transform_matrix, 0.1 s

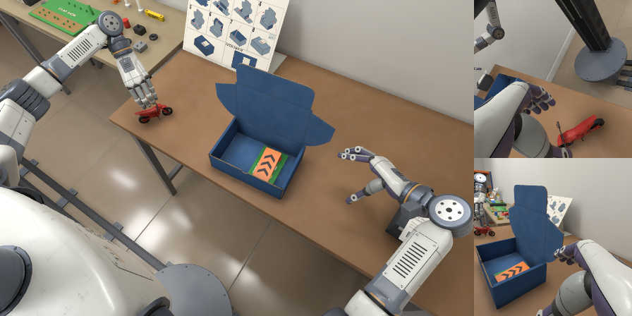R 570 -288 951, -16 64 -75, 76 56 33, 96, tips 15 -12 123, 21 104 125, 4 106 125, -12 107 122, -28 104 102. L 522 398 909, 9 -6 -99, 55 83 0, 72, tips 15 -3 125, 21 -90 126, 4 -90 125, -13 -90 122, -27 -92 108. Base. Camera 177 -250 1588, 40 31 -86, 55 -83 -5
right matrix: -0.634 0.757 -0.157 0.570 0.515 0.565 0.645 -0.288 0.577 0.328 -0.748 0.951; gripper: 0.096; thumb: 0.015 -0.012 0.123; index: 0.021 0.104 0.125; middle: 0.004 0.106 0.125; ring: -0.012 0.107 0.122; little: -0.028 0.104 0.102
left matrix: -0.830 0.551 0.086 0.522 0.548 0.834 -0.061 0.398 -0.105 -0.003 -0.994 0.909; gripper: 0.072; thumb: 0.015 -0.003 0.125; index: 0.021 -0.090 0.126; middle: 0.004 -0.090 0.125; ring: -0.013 -0.090 0.122; little: -0.027 -0.092 0.108
base: 0.000 0.000 0.000

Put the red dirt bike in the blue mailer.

right index: 0.021 0.105 0.125; ring: -0.012 0.106 0.121; little: -0.028 0.104 0.103
left matrix: -0.828 0.554 0.086 0.522 0.551 0.833 -0.059 0.397 -0.104 -0.002 -0.995 0.904; gripper: 0.070; thumb: 0.015 -0.005 0.125; index: 0.021 -0.088 0.126; middle: 0.004 -0.088 0.125; ring: -0.013 -0.088 0.122; little: -0.027 -0.090 0.109
